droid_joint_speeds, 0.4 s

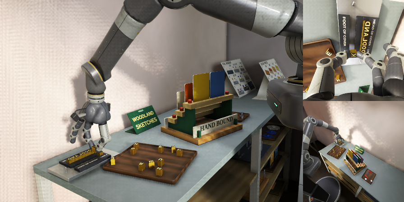R joints -19 61 -34 80 27 48 -15, 749 -46 948, 16 -7 -99, 91 -39 17, 14, tips 0 -20 176, 30 95 176, 0 18 178, -30 94 176. Torso joints 900. Base. Camera 293 763 1297, 27 -94 -21, -96 -26 -5

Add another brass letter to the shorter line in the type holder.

[-0.01, 0.00, 0.01, 0.04, 0.04, -0.08, 0.00, 1.00, 0.000, 0.000, 0.000, 0.000, 0.000, 0.000, 0.000, 0.000, 0.000, 0.000, 0.000, 0.000, 0.000, 0.000, 0.000, 0.000]
